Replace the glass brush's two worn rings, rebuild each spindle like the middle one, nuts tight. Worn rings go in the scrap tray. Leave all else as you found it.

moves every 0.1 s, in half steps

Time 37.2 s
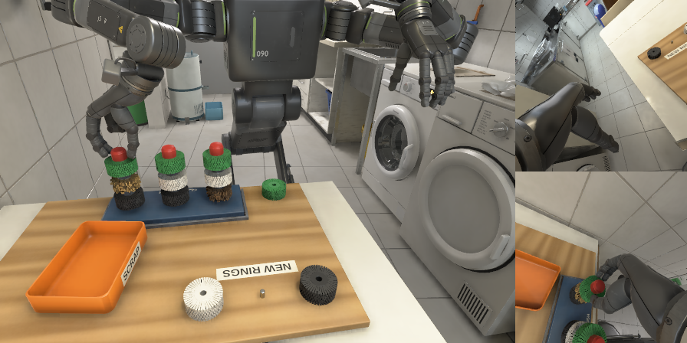C530 R434564382499600500402499521038t515520624i524573625m506574625r490540566l478539559e407500432 L581541404500600500480500598096t515512623i521394624m504394625r487393622l472396602e636524470

hold
R500498502501496498500t500502500i500498500m500498500
R500498502501492498500t500507500i500492500m500493500
R500496502500488500500t500511500i500489500m500489500
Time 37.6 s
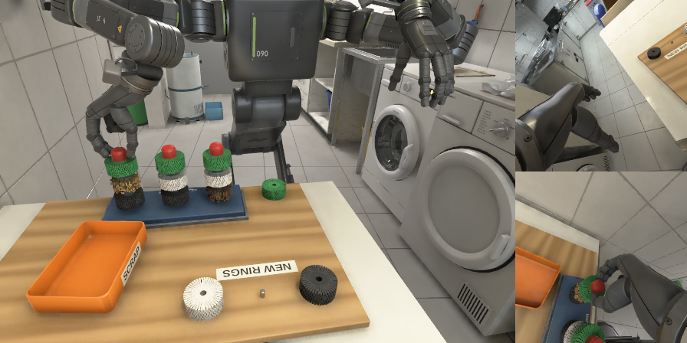C530 R434564382500600500401500517029t515524624i524569625m506569625r490540566l478539559e407500432 L581541404500600500480500598096t515512623i521394624m504394625r487393622l472396602e636524470

R500496502500484500500t500511500i500490500m500489500
R500498502500476500500t500502500i500500499m500501500
R500498502500462500500t500507498i499498499m500501499r500500498l501501498
R500498502500430500500t501513496i499495498m500498498r500500497e466492535
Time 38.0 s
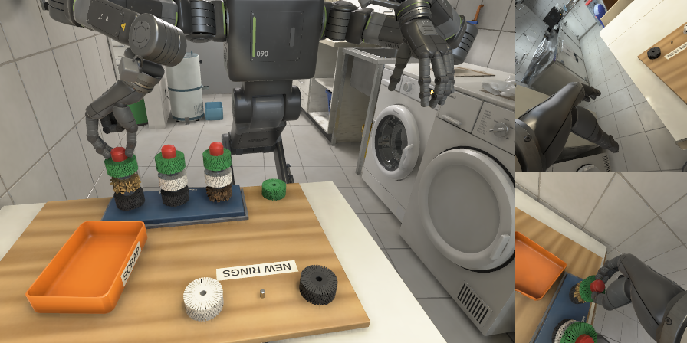C530 R434564382500600500400500493022t516529624i523566625m506566625r490540565l479539558e404500435 L581541404500600500480500598096t515512623i521394624m504394625r487393622l472396602e636524470

R499498502500402500500m500496498r500500497l501501497
R499498504498386500500t500514496i499492498m500493498r500500497
R499498502498382499500r500500497l500500498
R499496502500380498500r500500497l500500498
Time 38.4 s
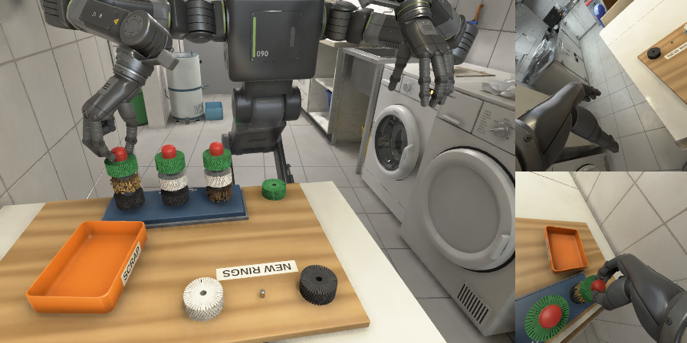C530 R435564382500600500429500430020t516530624i523564625m506565624r490540562l479540556e392503449 L581541404500600500480500598096t515512623i521394624m504394625r487393622l472396602e636524470

R499496502500384500500r500500497l500500498
R499498502498394500500r500500497l500501498
R499498502498402499500l500501498
R500496502500410498500
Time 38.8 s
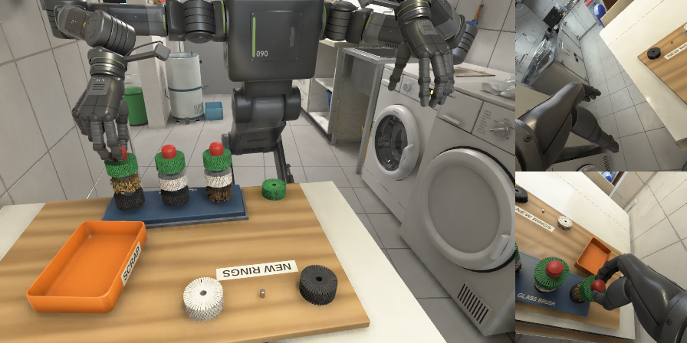C530 R434564382500600501507501400020t516530624i523565625m506565624r490540558l479541553e382510466 L581541404500600500480500598096t515512623i521394624m504394625r487393622l472396602e636524470

R500496502500414498500t499513496r500501498l500501498
R500498500498418499500
R500498500498418499500
R500496502500418500500t499513496r499502499e505488480
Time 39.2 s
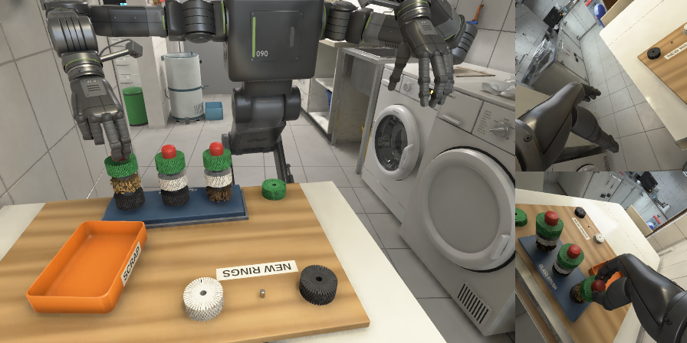C530 R434564382500600500562500422020t516530624i523564625m506565624r490541557l478542551e381512469 L581541404500600500480500598096t515512623i521394624m504394625r487393622l472396602e636524470

R500496500500418500500
R500498500500414500500
R500498502500404500500
R500498502500396500500
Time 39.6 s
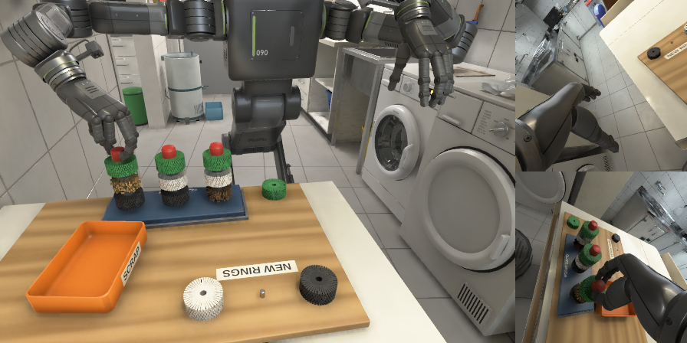C530 R434564382500600500594500466020t516530624i523564625m506565625r490542556l478542551e385509459 L581541404500600500480500598096t515512623i521394624m504394625r487393622l472396602e636524471

R500498502500388500500
R502496501500382500500
R502498501500382500500
R502498501500398500500e566494426
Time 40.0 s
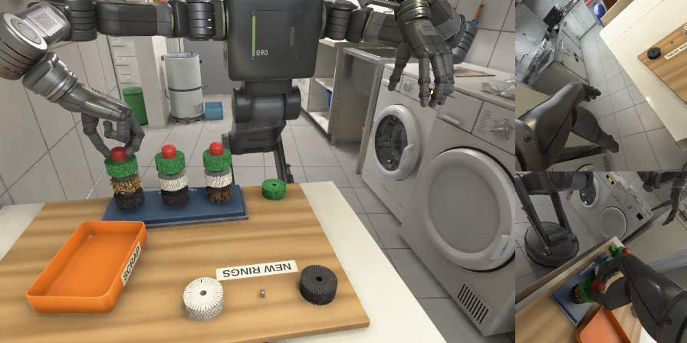C530 R434564382501600500584499555020t515529624i523564625m506565624r490542556l478542551e397508441 L581541404500600500480500598096t515512623i521394624m504394625r487393622l472396602e636524471

R503496503500442500500
hold
R501496504499498502500
hold
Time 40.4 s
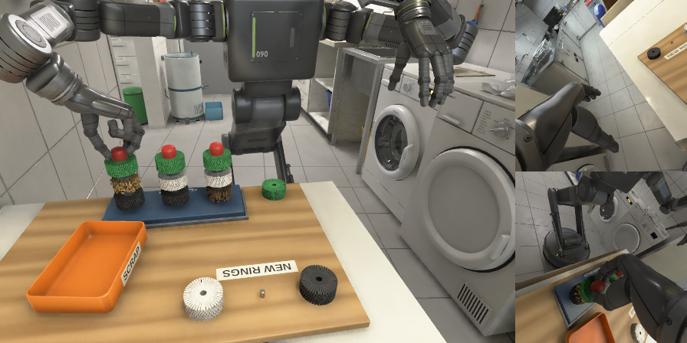C530 R434564382501600500574499567020t515529624i523564625m506564624r490542556l478542551e402507436 L581541404500600500480500598096t515512623i521394624m504394625r487393622l472396602e636524470

hold
R502496501500506500500t499509498i500497499m500497499
R502496501500520500500t500501500i500499500m500499500
R500498502498558500500t500499500i500501500m500501500
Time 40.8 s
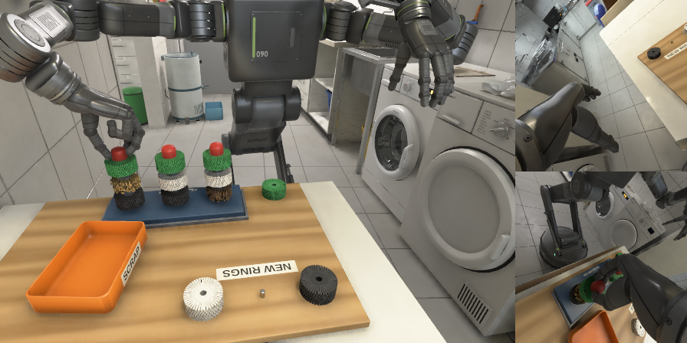C530 R434564382500600500581500559022t515527624i524564625m506565625r490542556l478542551e401508437 L581541404500600500480500598096t515512623i521394624m504394625r487393622l472396602e636524470

R500498502499598502500t500499500i500502500m500501500e438502573
R499498504500620500500t501499500i499502500m500502500
R500498502500622498500t501498500i499502500m500502500
R500498502500612498500t500494500i500506500m500507500r500499502l500499502
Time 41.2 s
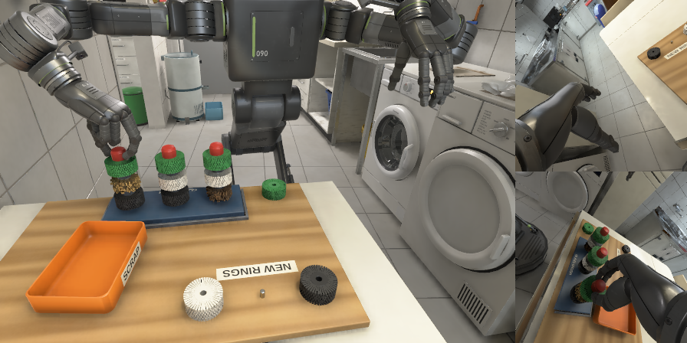C530 R434564382500600501598500480027t516526624i523567625m506568625r490542556l478542551e388509454 L581541404500600500480500598096t515512623i521394624m504394625r487393622l472396602e636524470

R502496501498602500500i500506500m500507500r500499504l501498503
R502496501498594500500m500504500r501497505l501498505
R502496501498588499500i500502500r500499506l500499504
R502496501500584498500
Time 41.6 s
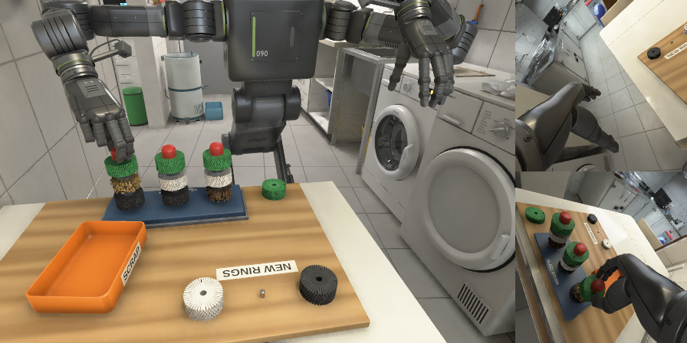C530 R434564382500600500564500423037t515521624i523573625m506573625r490540563l478539556e382512467 L581541404500600500480500598096t515512623i521394624m504394625r487393622l472396602e636524470

R502496501500584500500r500501503l500500502
R502498501500582500500r500500502
R502498501500582500500r500500502l501500502
R502498500500586500500e509488471
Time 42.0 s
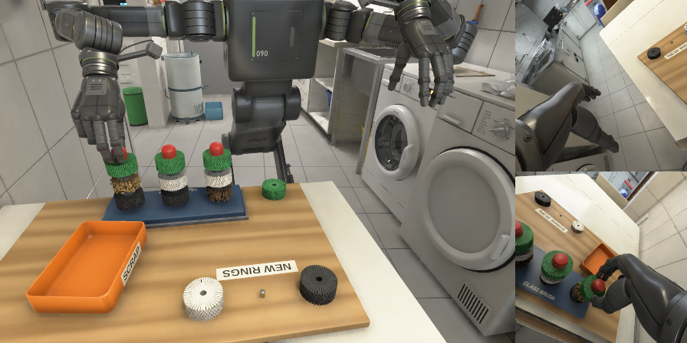C530 R434564382500600500510500400037t515521624i523573625m506573625r490540565l479539558e381512468 L581541404500600500480500598096t515512623i521394624m504394625r487393622l472396602e636524470

R502498500500594500500
R502496500500602500500l500500501e530472431 Le502498501
R500498502500612502500
R500496500500620502500
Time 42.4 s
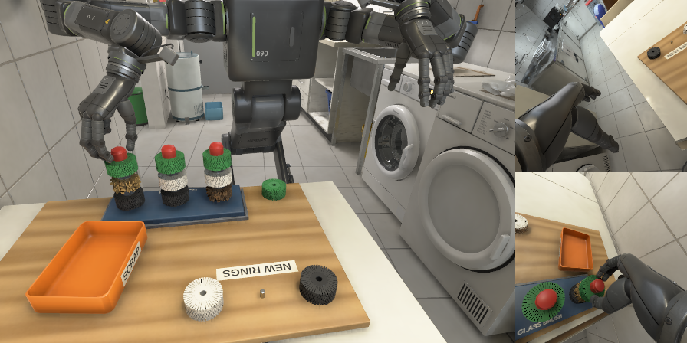C530 R434564382501600500439500421037t515521624i523573625m506573625r490540566l478539560e387507455 L581541404500600500480500598096t515512623i521394624m504394625r487393622l472396602e636524470

R502498500500624502500e568474400
R502498500502626501500
R500498502502624501500e575480419
R501500504502616500500e569464437
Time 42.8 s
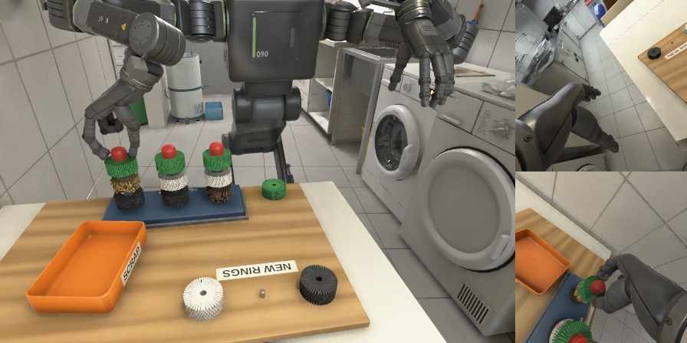C530 R434564382500600500400500498037t515521624i523573625m506573625r490540566l478539560e402503437 L581541404500600500480500598096t515512623i521394624m504394625r487393622l472396602e636524470

R501496504500574502500
hold
R499500504502504500500
hold
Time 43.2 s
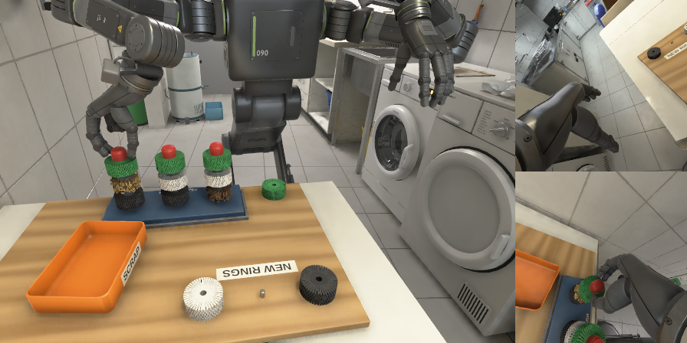C530 R434564382500600500402500521037t515521624i523573625m506573625r490540566l478539560e407500432 L581541404500600500480500598096t515512623i521394624m504394625r487393622l472396602e636523471

Rt500502500i500498500m500498500
R500498502500496500500t500508500i500492500m500492500
R500496502500492500500t500512500i500489500m500489500e499492502 Le502500500
R500496502500488500500t500503500i500497500m500498500
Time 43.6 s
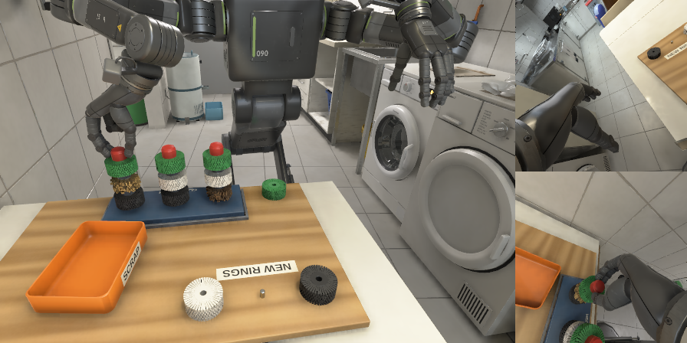C530 R434564382500600500401500517023t515527625i523565625m506565625r490540566l478539560e407499433 L581541404500600500480500598096t515512623i521394624m504394625r487393622l472396602e636523471

R500498502500486500500t501504499m500501500r500500499l501500499
R500498502500476500500t501509497i499498498m500499498r500500497l501500497
R500498502500462500500t501514496i499495498m500495498
R499498502500432500500t501511497i500496499m500496499r500500497l501500497
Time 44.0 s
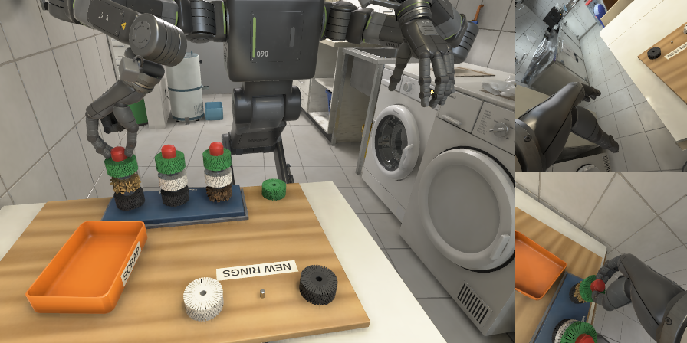C530 R435564382500600501400500494021t516529624i523566624m506565624r490540563l479539557e405499435 L581541404500600500480500598096t515512623i521394624m504394625r487393622l472396602e636523471

R497496503498402499500t500511497i500496499m500497499r500500497l500500498e443500560
R497496503498384499500i500496499l500500498 Le498508499
R499496502500382500500t500514496i499494499m500495499r500500497l500500498
R499498502500380500500l500501498
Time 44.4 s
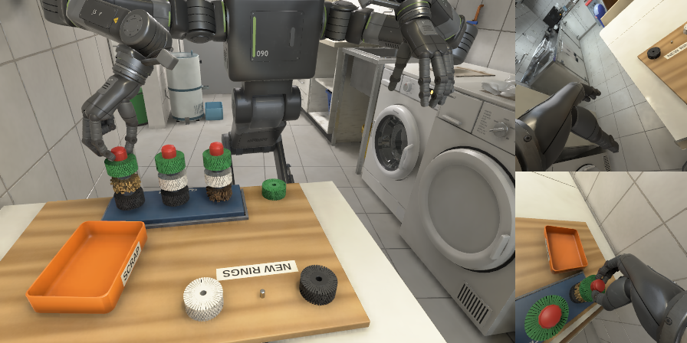C530 R434564382500600501428501430021t517529624i524565625m506565624r490540560l479540555e392501449 L581541404500600500480500598096t515512623i521394624m504394625r487393622l472396602e636524470

R499496502498384500500r500501497l500501498
R499496502498392499500t499513496l500501498
R500498502498402499500i499493498m500495498r500501498l500501498
R500498500498410499500r500501498
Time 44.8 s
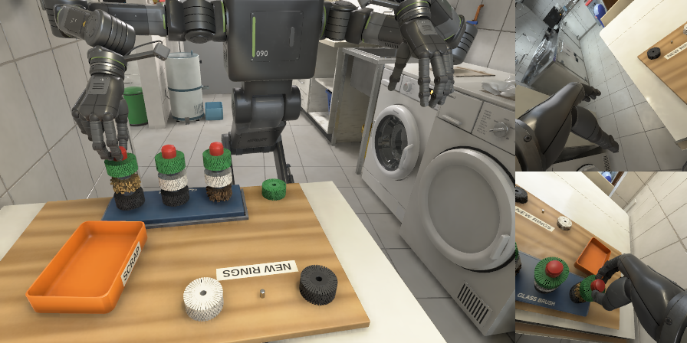C530 R434564382500600500506500400020t517530624i523565625m506565624r490541557l478541552e382510466 L581541404500600500480500598096t515512623i521394624m504394625r487393622l472396602e636524470

R500496500500414498500
R500496500500416498500
R500498502500418500500t498513496r499502499
R500496502498418500500
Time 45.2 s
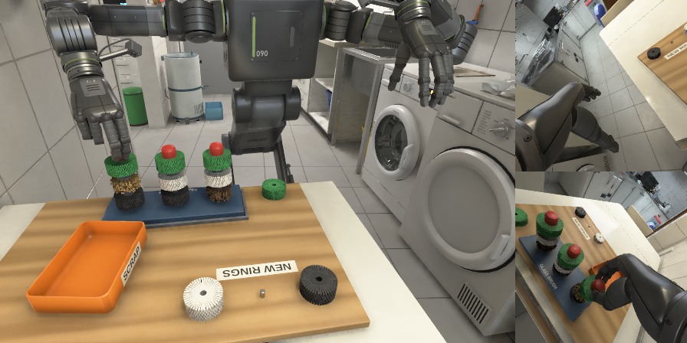C530 R434564382500600501562501421020t516530623i523565625m506565624r490543556l478541551e381511468 L581541404500600500480500598096t515512623i521394624m504394625r487393622l472396602e636524470

R500496502500418500500
R500496500500412500500
R502496501500402500500
R502498501500392500500
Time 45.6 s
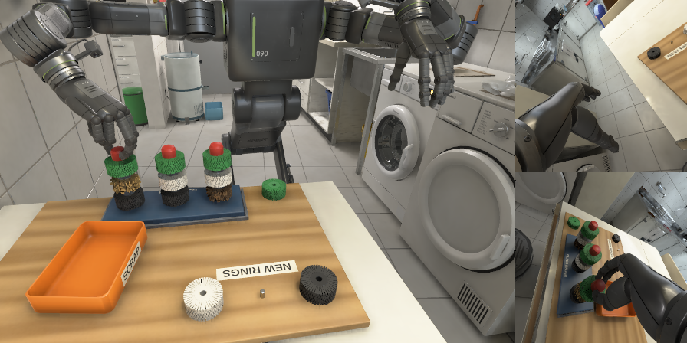C530 R434564382500600500594500467020t515530623i523565625m506565624r490543556l478541551e385509459 L581541404500600500480500598096t515512623i521394624m504394625r487393622l472396602e636524470

R502498501500386500500
R502496501500382500500
R503496503500382500500e572488410
R503496503500402500500
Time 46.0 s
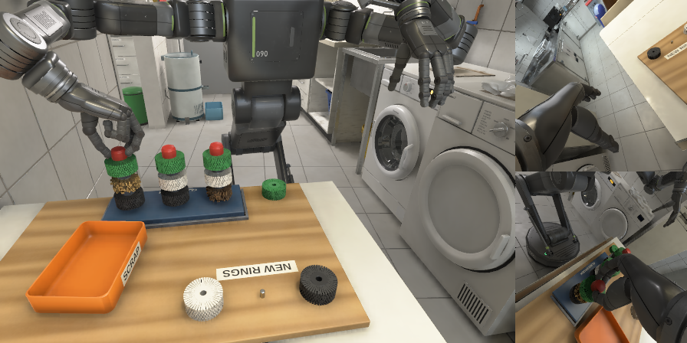C530 R434564382501600500588499548020t515530623i523565625m506565624r490543556l478541551e398507440 L581541404500600500480500598096t515512623i521394624m504394625r487393622l472396602e636524470

R503496503500448500500
hold
R501496504499498502500
hold
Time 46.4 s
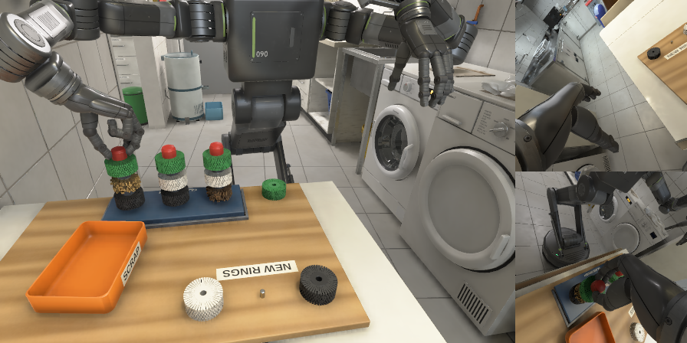C530 R434564382501600500574499567020t515529624i523564625m506565624r490543556l478541551e402507436 L581541404500600500480500598096t515512623i521394624m504394625r487393622l472396602e636524470

hold
R503496503500506502500t500507498i500497499m500497499
R503496503500518500500t500501500i500499500m500499500
R501498504498558500500t500499500i500501500m500501500
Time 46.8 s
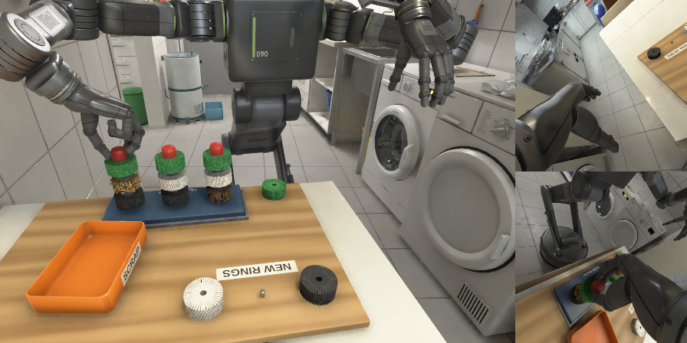C530 R434564382500600500581500559022t515527624i524565625m506565625r490543556l478541551e401507437 L581541404500600500480500598096t515512623i521394624m504394625r487393622l472396602e636524470

R500498502498598500500t500499500i500502500m500502500
R499496502500620500500t501499500i500503500m500503500e430504590
R500496502500624500500t501498500i500503500m500503500
R501498504500614500500t500495500i500505500m500505500r500499502l500499502
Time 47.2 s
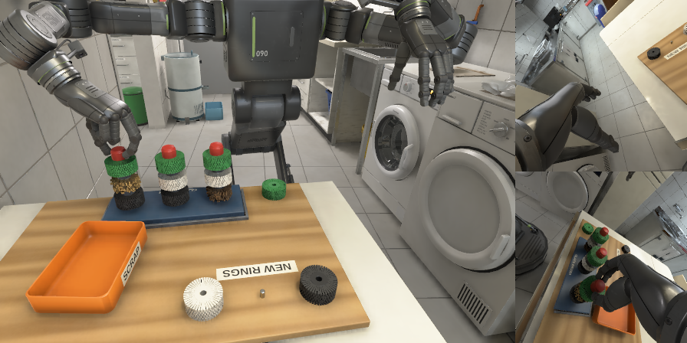C530 R434564382499600501599501490027t515526624i524568625m506568625r490543556l478541551e388508454 L581541404500600500480500598096t515512623i521394624m504394625r487393622l472396602e636524470

R502498501498602499500t500495500i500505500m500505500r500498506l500499503
R502498501498594499500r500499504l501497504
R502496501498588499500m500502501r501497504l501499505
R502496501500584500500t500499501i500501501r500498504
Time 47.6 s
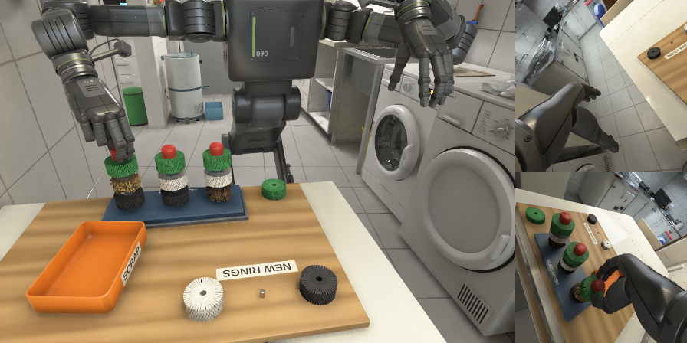C530 R434564382500600500564500423037t515521624i524573625m506573625r490540562l478539557e382512467 L581541404500600500480500598096t515512623i521394624m504394625r487393622l472396602e636524470

R502496501500584500500l500501503
R502498501500582500500t500499500r500500502l500500502
R502498501500582500500r500500502
R502496500500586500500
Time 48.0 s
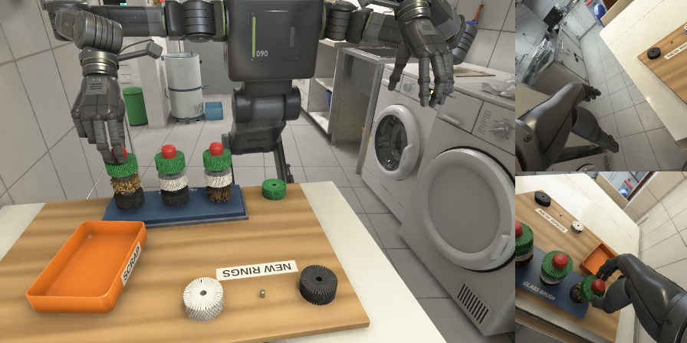C530 R434564382500600501510501401038t515520624i524573626m506573626r490539565l478539559e381512468 L581541404500600500480500598096t515512623i521394624m504394625r487393622l472396602e636524470

R502496500500594500500r500501501e519478452 Le500502500
R500498500500604500500r500501501
R500496500500612500500
R502498500500620502500e561466398
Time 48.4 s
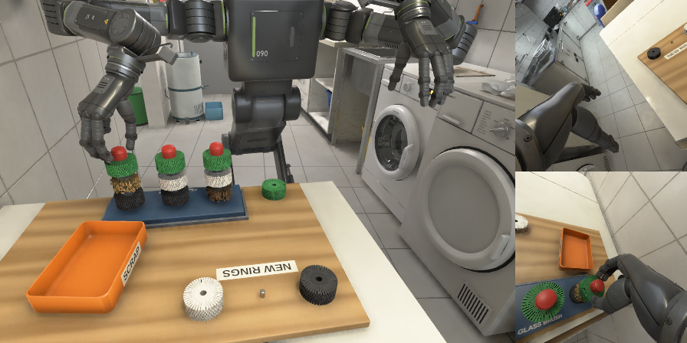C530 R434564382501600500439501421038t515520624i524573626m506573626r490540566l478539559e387507456 L581541404500600500480500598096t515512623i521394624m504394625r487393622l472396602e636525470

R502498500500624502500
R500498502502624501500e574474407
R501500504502626501500e576480419
R500496502502616501500e568474435
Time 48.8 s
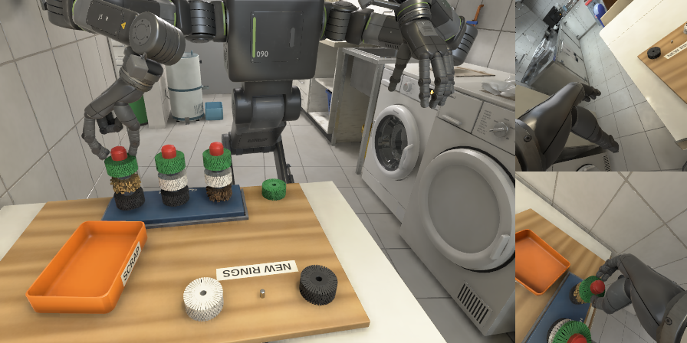C530 R434564382500600499400500498038t515520624i524573626m506573626r490540566l478539559e402502437 L581541404500600500480500598096t515512623i521394624m504394625r487393622l472396602e636525470

R503496503502576500500
R501496504
hold
R499498502500500500500
